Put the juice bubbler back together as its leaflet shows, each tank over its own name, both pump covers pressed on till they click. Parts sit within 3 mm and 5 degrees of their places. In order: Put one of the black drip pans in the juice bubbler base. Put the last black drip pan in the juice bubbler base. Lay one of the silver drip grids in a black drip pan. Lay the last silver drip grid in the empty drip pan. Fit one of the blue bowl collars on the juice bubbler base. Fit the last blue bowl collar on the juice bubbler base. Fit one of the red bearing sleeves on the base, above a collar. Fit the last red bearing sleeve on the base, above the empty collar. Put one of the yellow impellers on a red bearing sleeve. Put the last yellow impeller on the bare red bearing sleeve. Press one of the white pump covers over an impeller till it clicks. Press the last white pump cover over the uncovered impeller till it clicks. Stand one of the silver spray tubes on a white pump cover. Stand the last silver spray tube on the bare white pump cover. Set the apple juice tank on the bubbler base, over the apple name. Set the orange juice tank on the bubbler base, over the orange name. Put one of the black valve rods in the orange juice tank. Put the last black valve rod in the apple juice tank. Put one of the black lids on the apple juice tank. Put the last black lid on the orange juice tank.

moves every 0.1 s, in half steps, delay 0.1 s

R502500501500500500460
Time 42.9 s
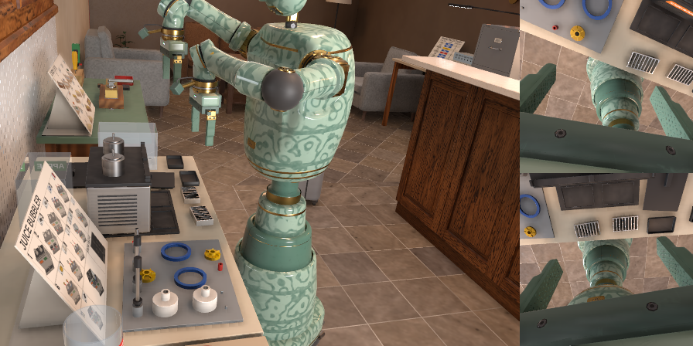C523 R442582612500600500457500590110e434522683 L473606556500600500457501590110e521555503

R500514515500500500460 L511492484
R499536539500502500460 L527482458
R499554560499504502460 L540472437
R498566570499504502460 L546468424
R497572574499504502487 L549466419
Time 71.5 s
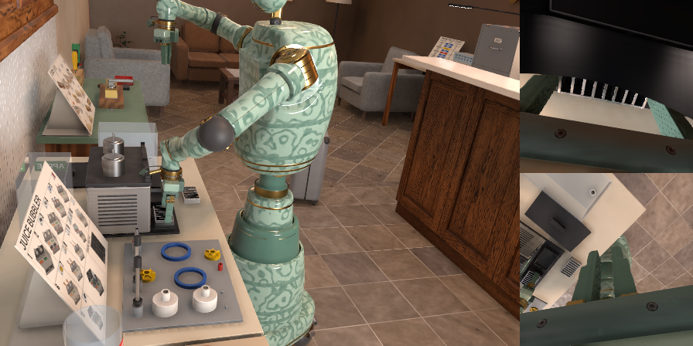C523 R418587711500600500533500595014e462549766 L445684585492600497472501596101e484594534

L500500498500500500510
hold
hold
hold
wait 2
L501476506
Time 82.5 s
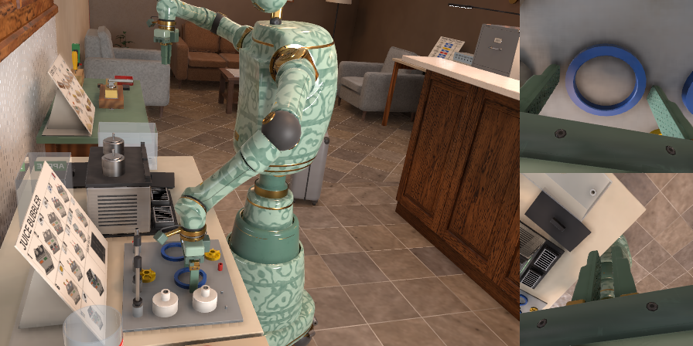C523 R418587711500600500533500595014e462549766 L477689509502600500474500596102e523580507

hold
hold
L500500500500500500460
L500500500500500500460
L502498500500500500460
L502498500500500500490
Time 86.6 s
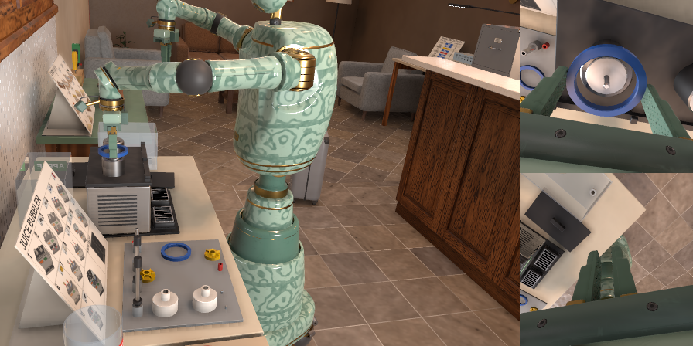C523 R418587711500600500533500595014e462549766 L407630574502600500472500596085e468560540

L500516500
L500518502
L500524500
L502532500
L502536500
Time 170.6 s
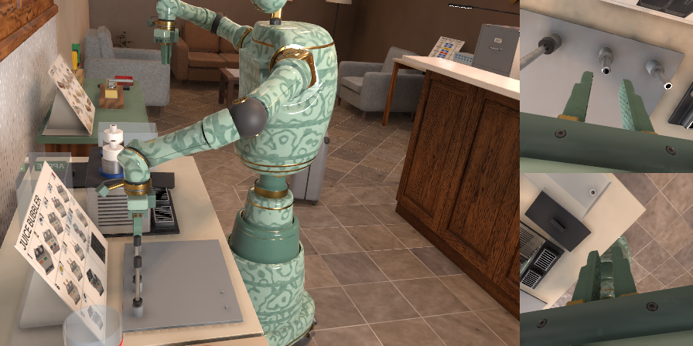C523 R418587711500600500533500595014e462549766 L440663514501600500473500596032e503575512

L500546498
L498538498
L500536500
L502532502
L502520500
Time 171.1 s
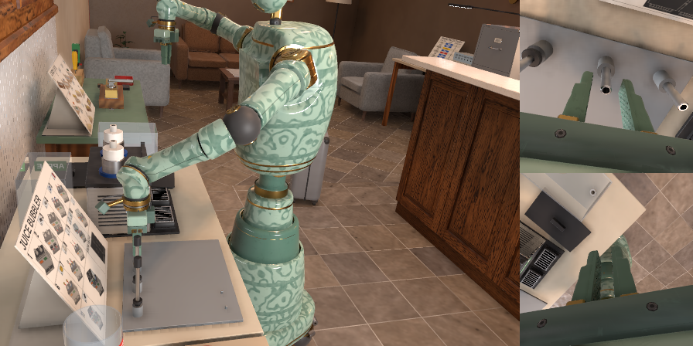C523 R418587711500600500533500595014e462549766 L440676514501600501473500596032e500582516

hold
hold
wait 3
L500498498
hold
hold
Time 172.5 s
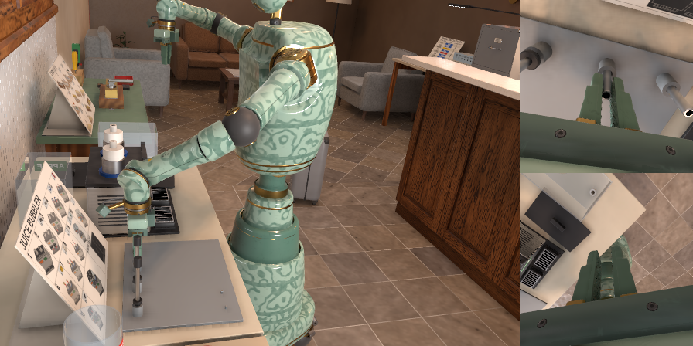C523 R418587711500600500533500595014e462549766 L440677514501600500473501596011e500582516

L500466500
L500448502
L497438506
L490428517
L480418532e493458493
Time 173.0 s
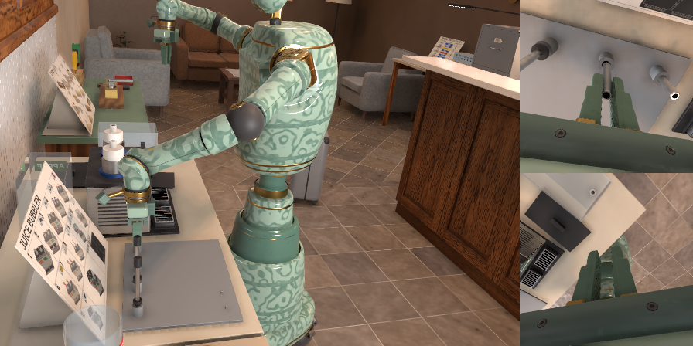C523 R419587711500600500533500595014e462549766 L439667514501600499473501596011e502577513

L473414543
L470414551
L467416554
L467418556
L466418560
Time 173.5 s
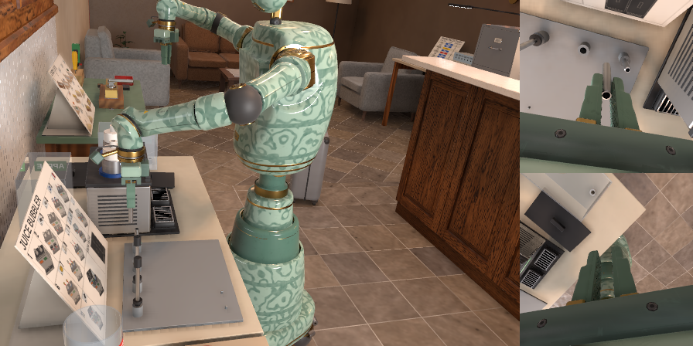C523 R418587711500600500533500595014e462549766 L432644526501600499473501596011e499567512

L466420560
L466426562
L463430570
L463436574
L465438574
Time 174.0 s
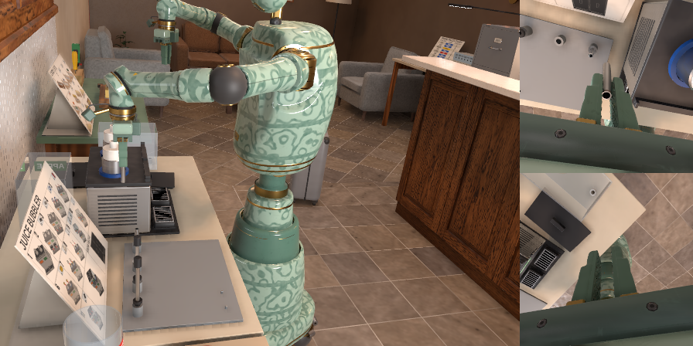C523 R418587711500600500533500595014e462549765 L422624543501600499473501596011e489557518

L464440576
L464444578
L464446578
L464448580
L471468569
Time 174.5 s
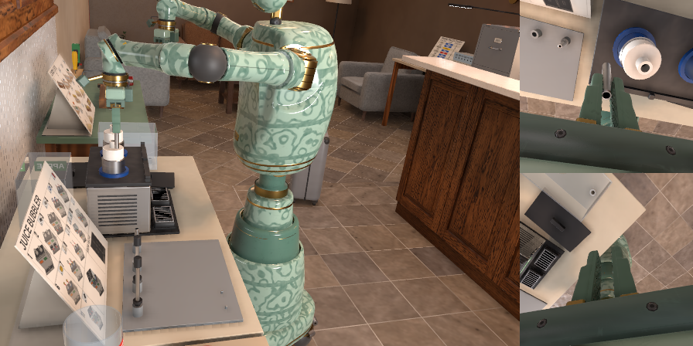C523 R418587711500600500533500595014e462549765 L412608563501600499473501596011e475548531

L480500546
L491516521
L497512506
L500502500
hold
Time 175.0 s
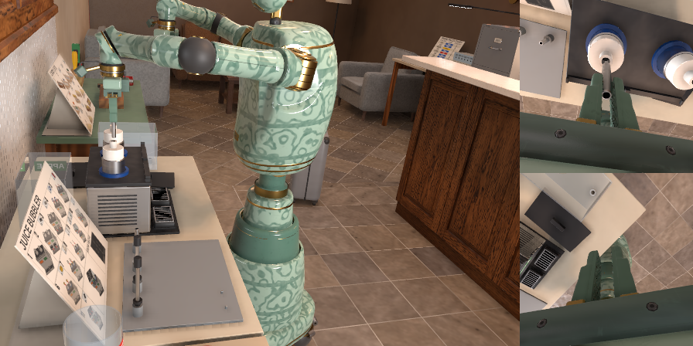C523 R418587711500600500533500595014e462549766 L407606574501600499473501596011e469547539

hold
L499506496
L497514494
L499518496502498500500
L500518500
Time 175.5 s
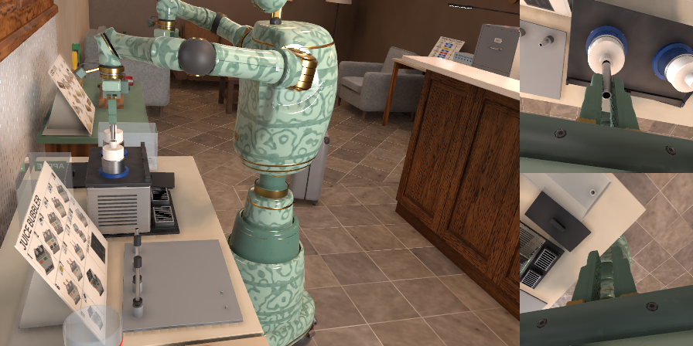C523 R418587711500600500533500595014e462549766 L407608574501600499473501596011e469549539

L502522500e498508500
L502526500e500504500
L500516500e500506500
L500504500
hold
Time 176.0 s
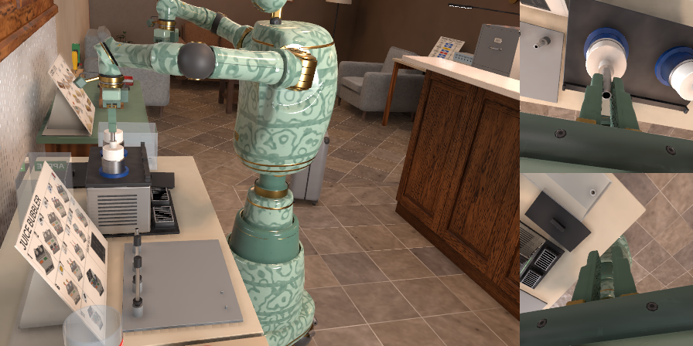C523 R418587711500600500533500595014e463549766 L407614574501600500472500596011e469551539

hold
L502500500500500500513
hold
hold
hold
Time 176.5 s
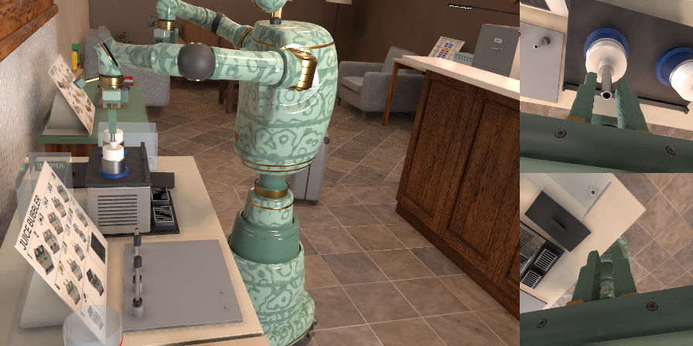C523 R418587711500600500533500595014e463549766 L407614574501600500472500596024e469551539

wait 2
L500476500500500500509
L502454498
L512444485
L522452466
L535488444
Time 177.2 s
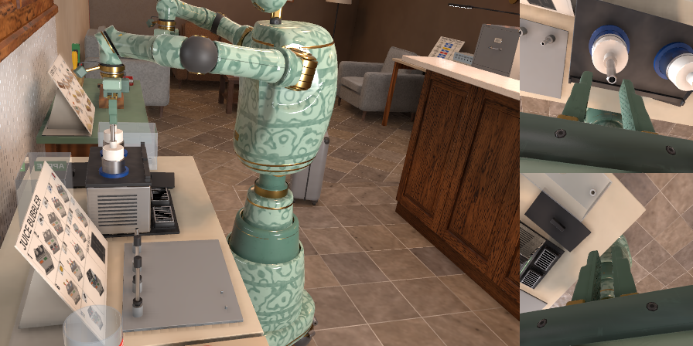C523 R418587711500600500533500595014e463549766 L408605571501600500472500596033e470546537

L545530431
L545562433500502500500
L539578442
L536586450
L534590454
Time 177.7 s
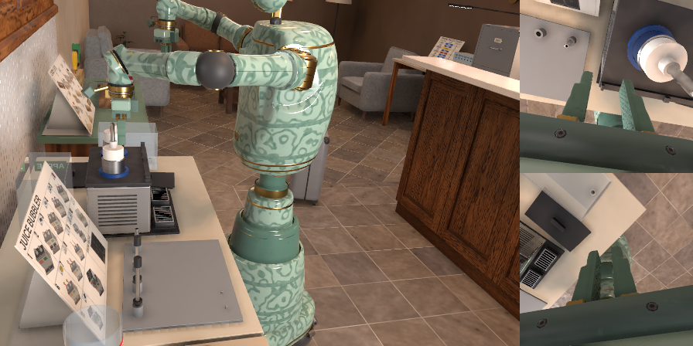C523 R418587711500600500533500595014e463549766 L419617555500600500473500596033e482552524

L534590456
L536588456
L536590454
L536590454
L533588458
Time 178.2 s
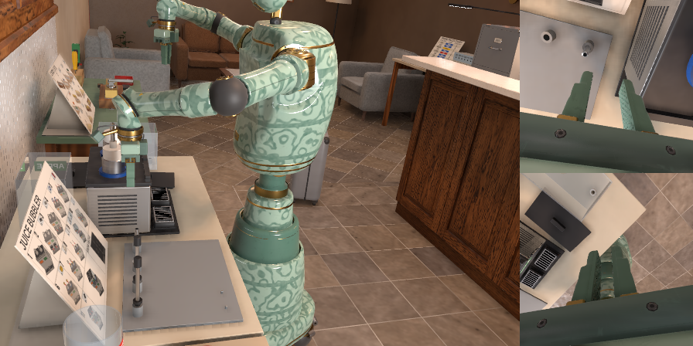C523 R418587711500600500533500595014e463549766 L429645541501600500473500596033e493567516

L531588461
L519576476
L509558489
L502532496
hold
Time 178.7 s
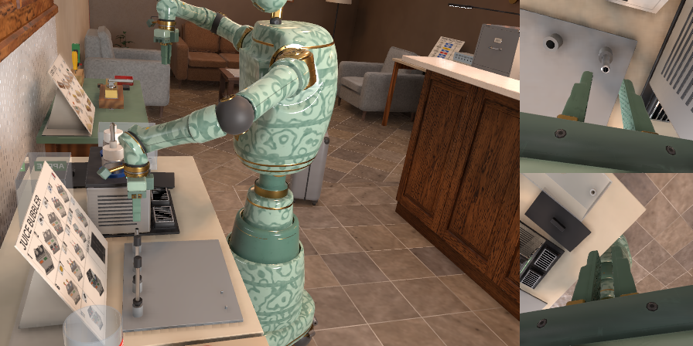C523 R418587711500600500533500595014e463549766 L434662536501600500473500596033e496575516

hold
hold
L500522502498502500500
L502546502
L502548500e488520513
L500540498
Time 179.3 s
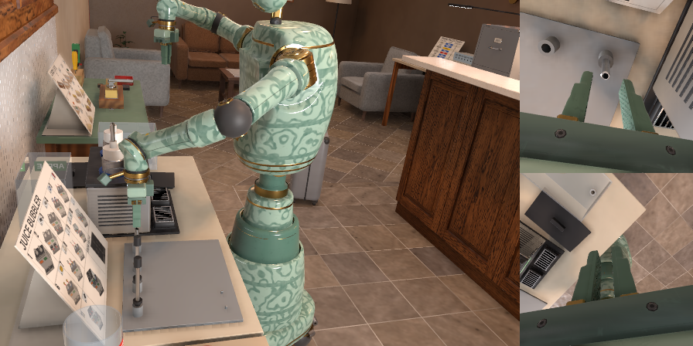C523 R418587711500600500533500595014e462549766 L434669536501600499474501597033e494580518

L500536500
L502534500
L500520500
L500506500
hold
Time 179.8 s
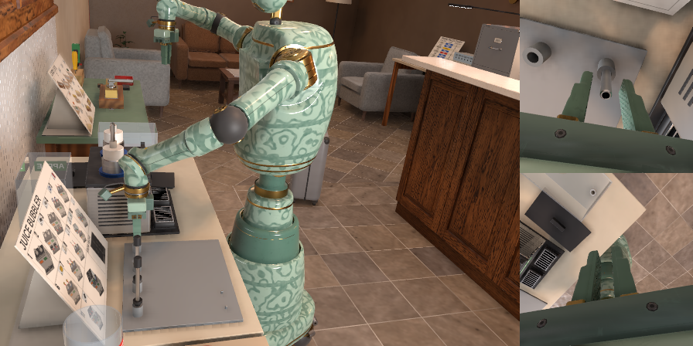C523 R418587711500600500533500595014e462549766 L434677536501600499474501597033e492583521

hold
L502498500500500500468
hold
hold
hold
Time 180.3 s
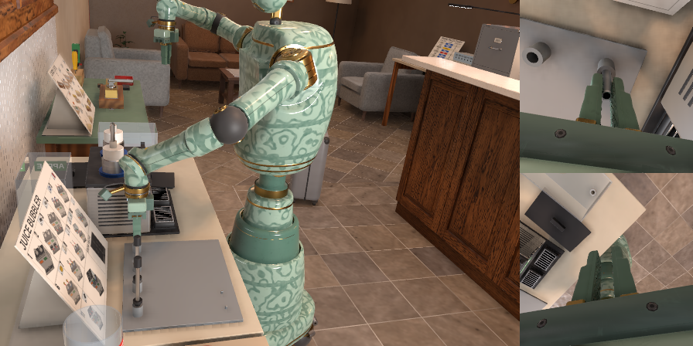C523 R418587711500600500533500595014e462549766 L434677536501600499474501597011e493583521

L500496500
L500476500
L500452500
L499436506
L496426516
L488414529
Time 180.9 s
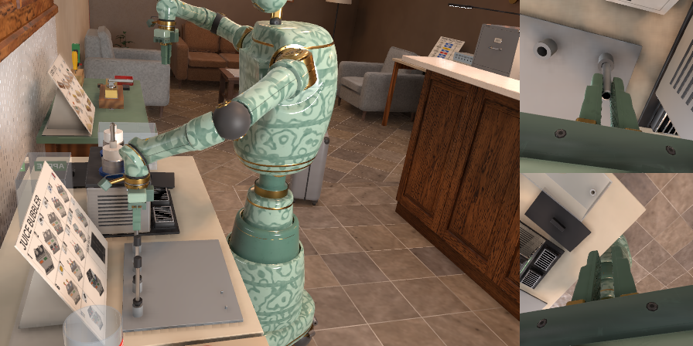C523 R419587711500600500533500595014e462549766 L434666537501600499474501597011e494577517

L485406540
L482402548
L481404552e475448507
L479406554502498498500
L479404556
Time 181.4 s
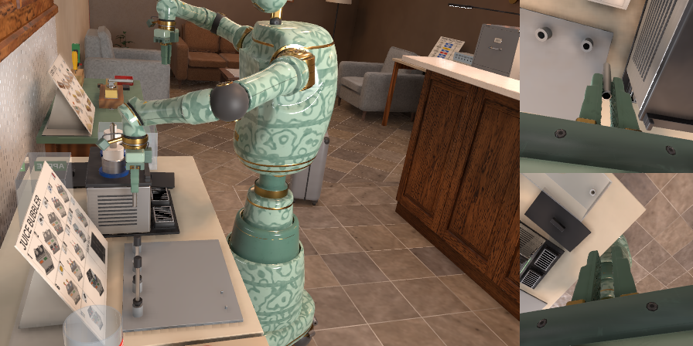C523 R418587711500600500533500595014e462549766 L430643547500600499474501597011e491566517

L477408560
L474410561
L472414565
L469418571
L465430574
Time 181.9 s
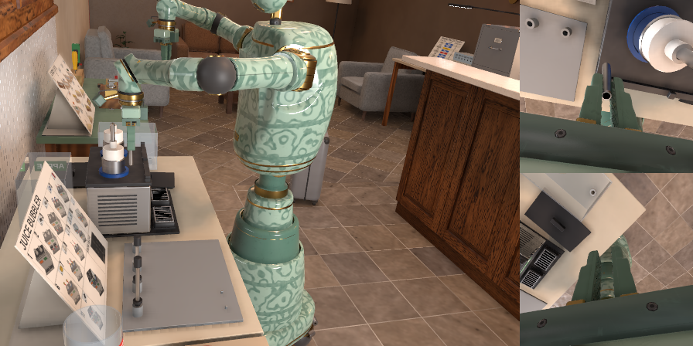C523 R418587711500600500533500595014e462549765 L423619563501600500473500596011e482553524

L462438580
L455450585
L451460591
L448472592
L444482592500498502500
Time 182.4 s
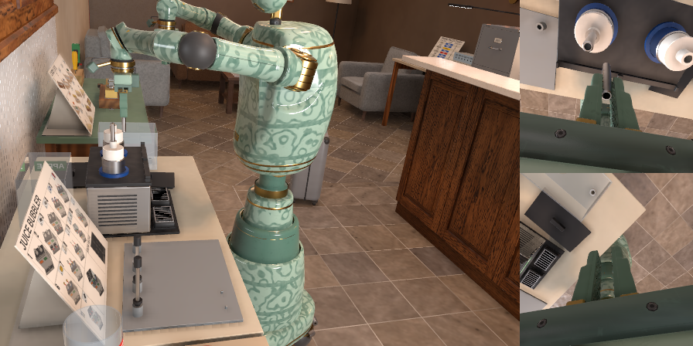C523 R418587711500600500533500595014e462549765 L411603585502600500473501596011e468544542

L442492592
L449502586
L464520562
L478534534
L491526511
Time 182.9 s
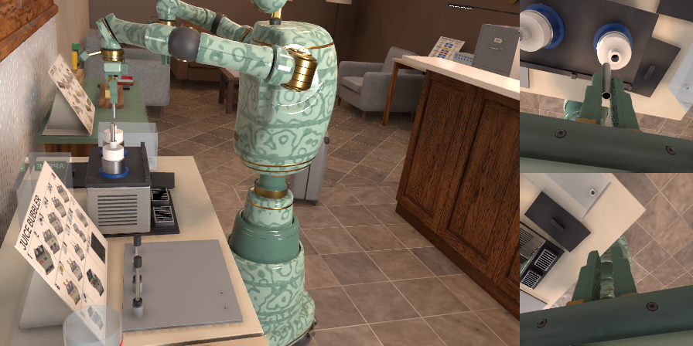C523 R418587711500600500533500595014e462549765 L397602608502600499472501596011e458546570

L498510500502500502500
hold
hold
L500510500
L500520500
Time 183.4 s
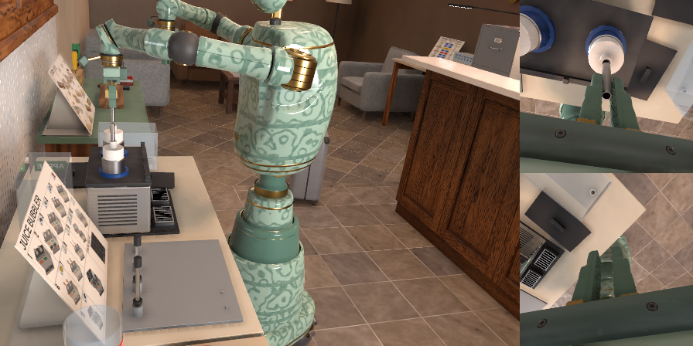C523 R418587711500600500533500595014e462549765 L396606609501600500472500596011e457548571

L502520500
L502518500
L500524500
L500528500
L500518500
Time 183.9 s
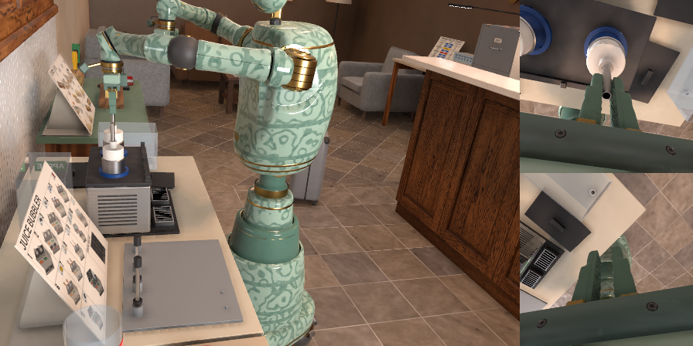C523 R419587711500600500533500595014e462549766 L396612610501600500472500596011e457552571

hold
hold
L500502500500500500513
hold
hold
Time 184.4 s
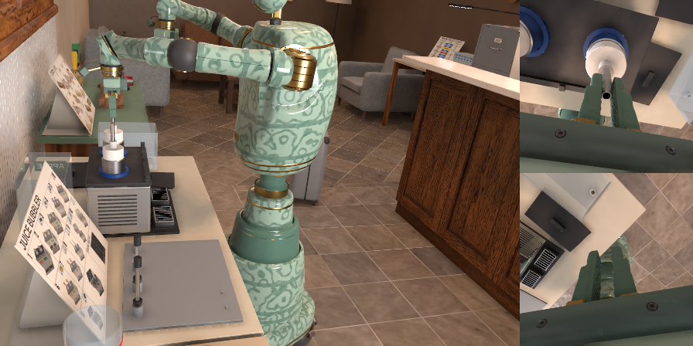C523 R419587711500600500533500595014e462549766 L396614609501600500472500596023e457553571

L502498500
hold
hold
hold
L500476500
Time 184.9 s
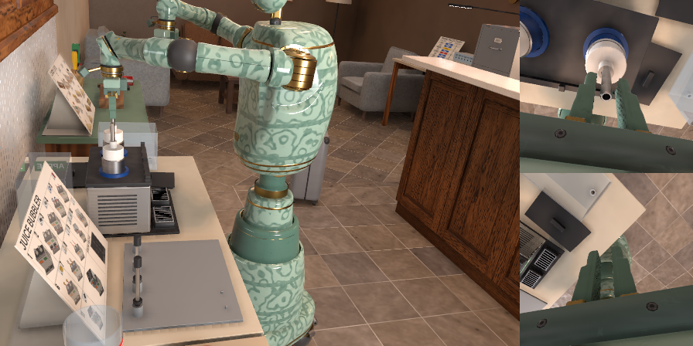C523 R418587711500600500533500595014e462549766 L396614610501600500472500596024e457553571

L504454499
L516446486
L528448469
L547458449
L563468433e536460404
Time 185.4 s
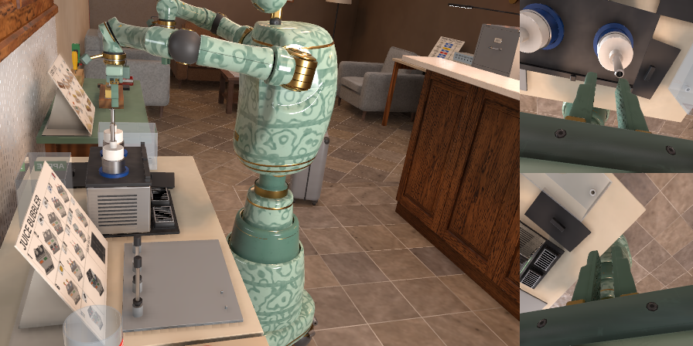C523 R418587711500600500533500595014e462549766 L400603605500600500472500596024e458547566

L570474424
L572476422498500498500
L572480424
L572480424
L574480424
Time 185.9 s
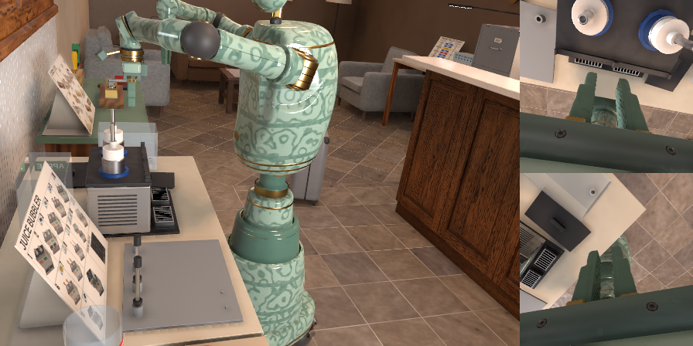C523 R418587711500600500533500595014e463548766 L418596585500600499473501596024e471538540

L574480424
L574482424
L572484422
L570484422500502498500
L570486420
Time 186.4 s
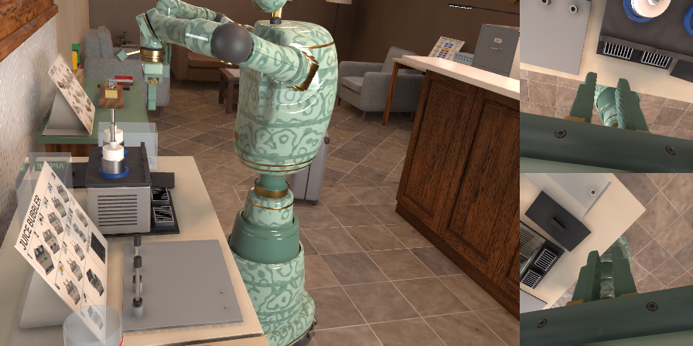C523 R418587711500600500533500595014e463548766 L440591563500600500473500596024e496536517

L568488420
L570490420
L570492420
L570490420
L568490422
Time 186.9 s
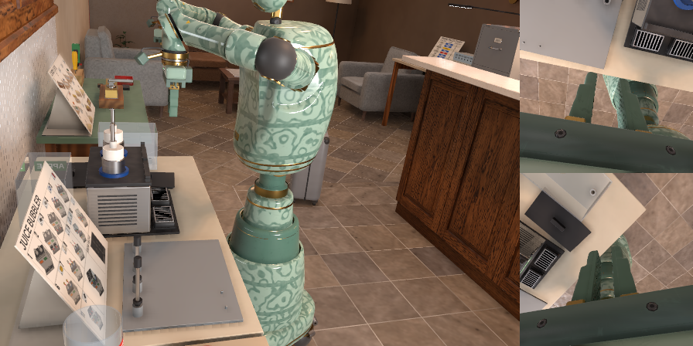C523 R418587711500600500533500595014e463548766 L458588541500600500473500596024e521541506

L563492429
L551496444
L537498460
L519498478
hold
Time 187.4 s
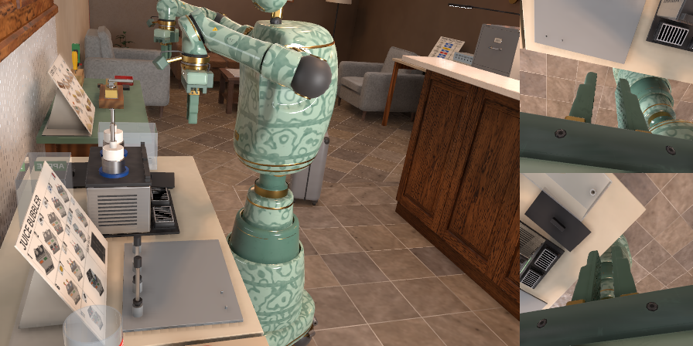C523 R419587711500600500533500595014e463548766 L470586529500600500473500596024e535547504

hold
hold
B500500501
B504503508
B510508522
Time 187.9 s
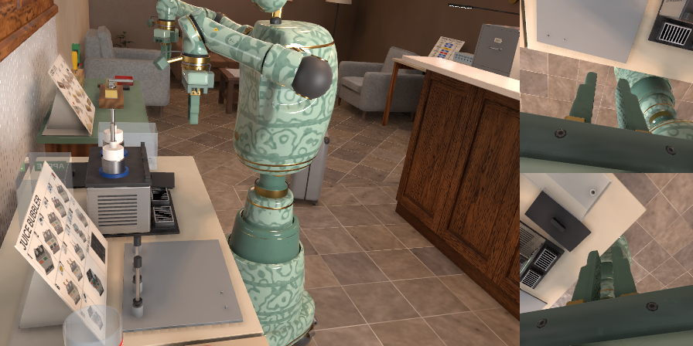C523 R418587710500600500532500595014e462548765 L470586528501600500473501596024e536547504

L499502494 B516513536
B521516546
B523519553
B523519553
B521517547
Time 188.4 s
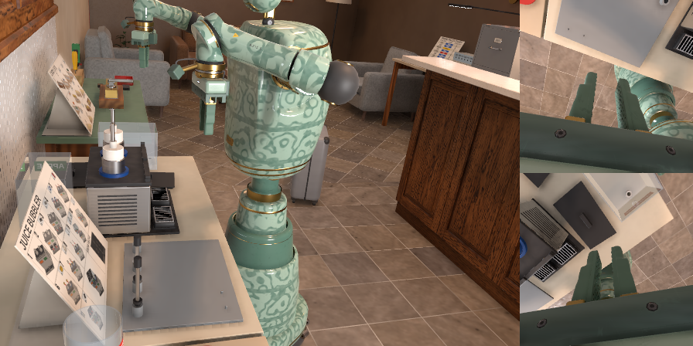C523 R400587677500600500515500599014e433548739 L484587506501600500456500590024e553547495

B516513537
B511508524
hold
hold
hold
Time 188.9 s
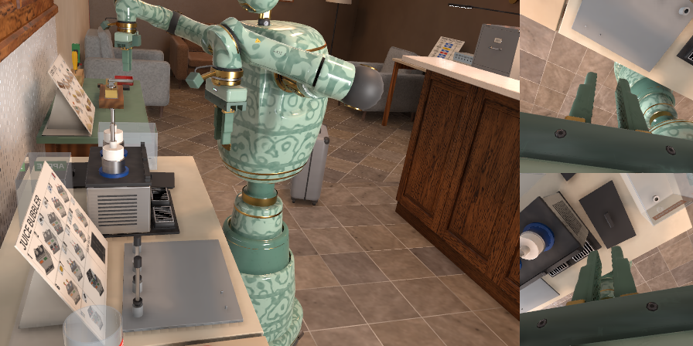C523 R394587662500600501507499600014e423548726 L491587498501600500450500586024e561547492

hold
hold
hold
hold
hold
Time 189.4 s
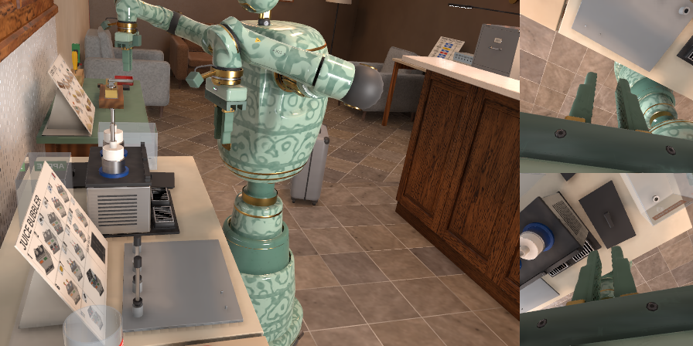C523 R394587662500600500507500600014e423548726 L491587498501600500450500586024e560547492

hold
R488514476500512500514
R474530451500524500500
R467540433500530500500
R462542427500534500500
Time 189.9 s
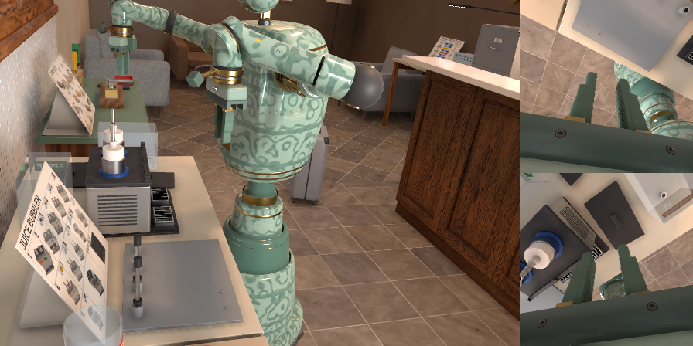C523 R390592653500600501522499598028e417547719 L491586498501600500450501586024e560547492

R464542423499536502500
R465542419499536502500
R465542419499536502500
R467542420497534501500
R470542419497534501500
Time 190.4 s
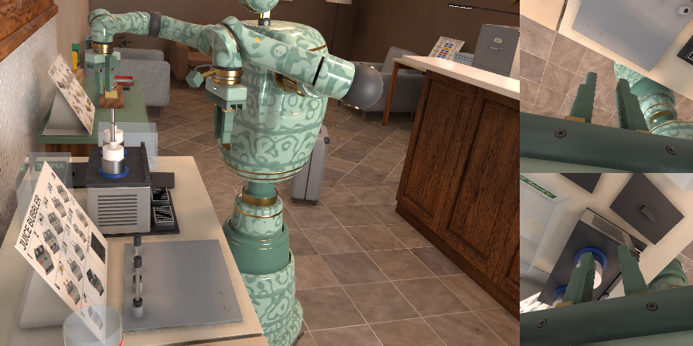C523 R380604632501600501553499585028e405550699 L491587498501600500450501586024e560547492

R472544420499536502500
R473550422499536502500
R474554425497536501500
R473556427497536501500
R472560429499536502500
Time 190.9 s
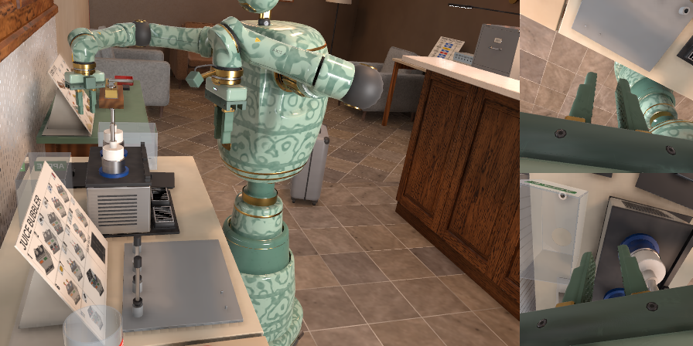C523 R373616613501600500576499565028e400556682 L491587498501600500450501586024e560547492

R474562431499536502500
R475564434499536502500
R474566440499534502500
R478568448499532502500
R485564466499524504500
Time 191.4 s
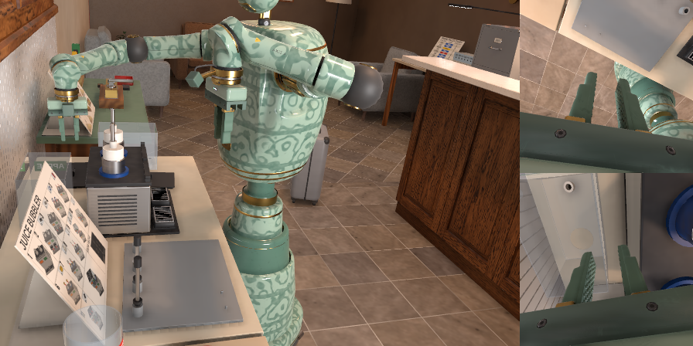C523 R366634595501600500593499537028e401566659 L491587498501600500450501586024e560547492

R493554486499512504500
R497530497499506502500
hold
hold
R505524498499498502500
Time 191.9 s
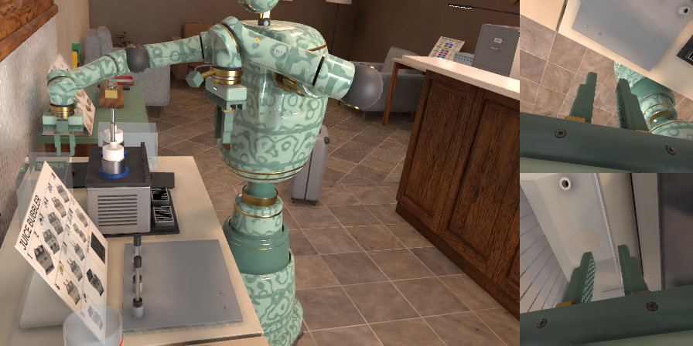C523 R364643592500600500596500528028e404573651 L491586498501600500450501586024e560547492

R510546497
R507548499
R503540499
R502538501
R502538501
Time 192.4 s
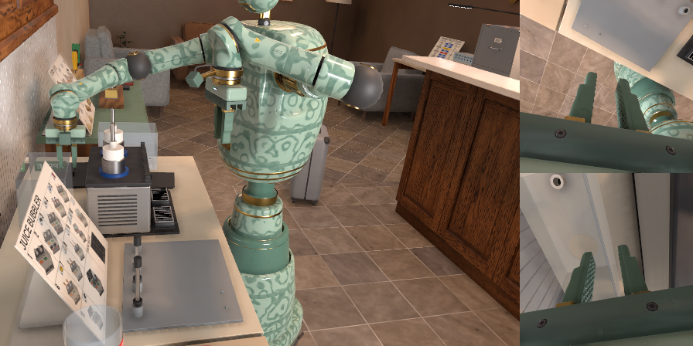C523 R366654591500600500596500529028e406578649 L491587498501600500450500586024e560547492

R500536500
R500534500
R500520500
hold
hold
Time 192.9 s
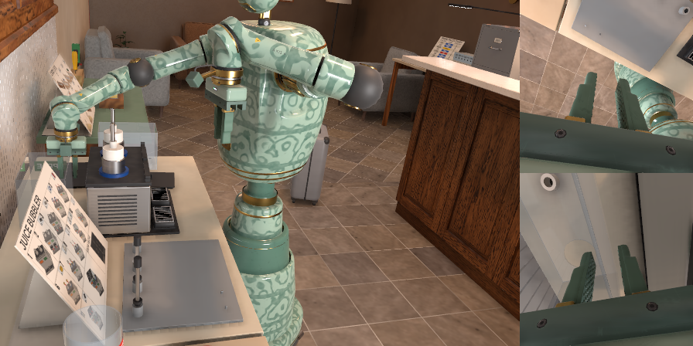C523 R366662591500600500596500529028e409583645 L491587498501600500450500586024e560547492

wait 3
R500498500
hold
hold
R500498500500500500472
hold
hold
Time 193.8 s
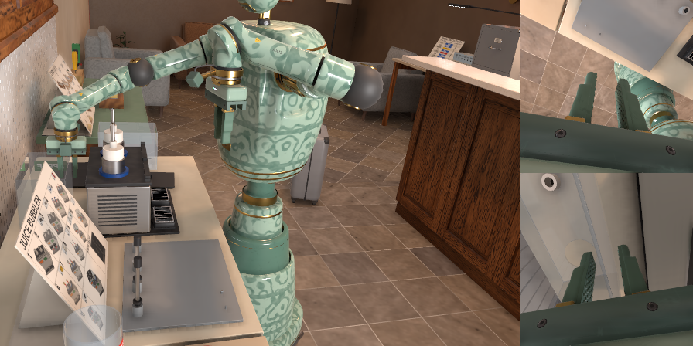C523 R366662591500600500596500529016e409583645 L491587498501600500450500586024e560547492

hold
R502496501
R501474503499502502500
R500448506499506502500
R496422522499518502500
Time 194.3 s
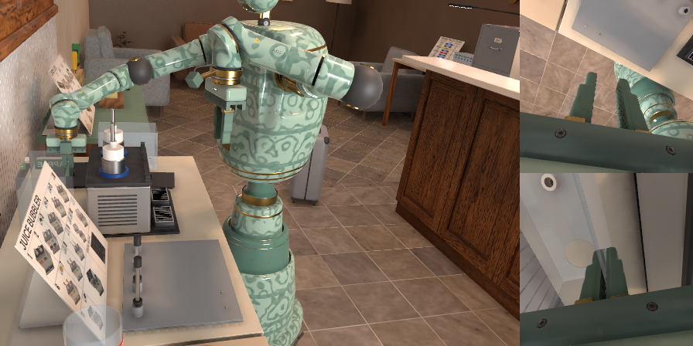C523 R366659592500600500596500528003e408582646 L491587498501600500450500586024e560547492

R493406538498530499500
R493400549498536499500
R494402552499536502500
R496400554499536502500
R498400553498538499500e491458565
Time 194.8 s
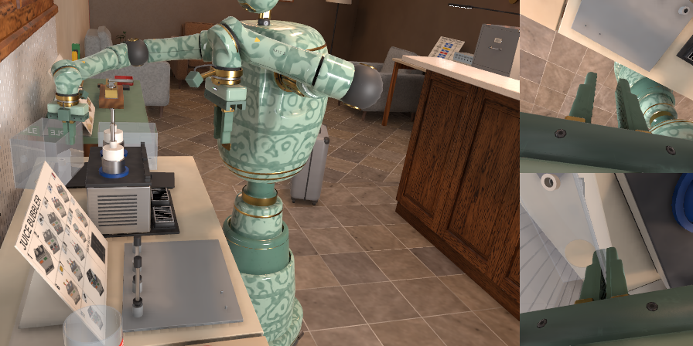C523 R365635603500600500600500499003e401570663 L491587498501600500450500586024e560547492

R501402552500538500500
R502400550499536502500
R506396550499536502500
R513398544500536500500
R525398536500538500500
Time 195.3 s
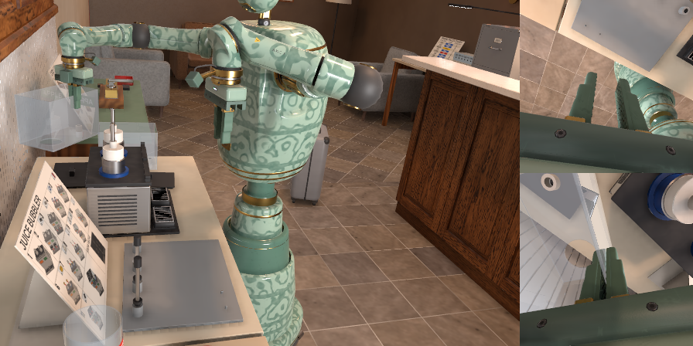C523 R366606618500600500592500460003e400555681 L491587498501600500450500586024e560547492

R537402526499538502500
R552404510499536502500
R565412494499536502500
R574418482500536500500
R575422474500536500500
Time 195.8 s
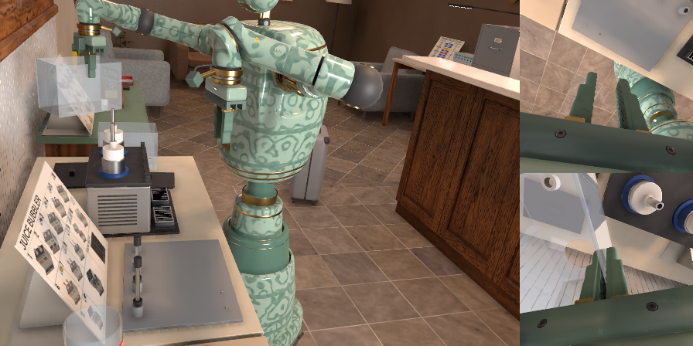C523 R380582620500600500572500430003e402544687 L491587498501600500450501586024e560547492

R580438461500536500500
R585454448500536500500
R588470441500536500500e492496439
R585482437502536501500e492504434
R583496438502534501500e496510429
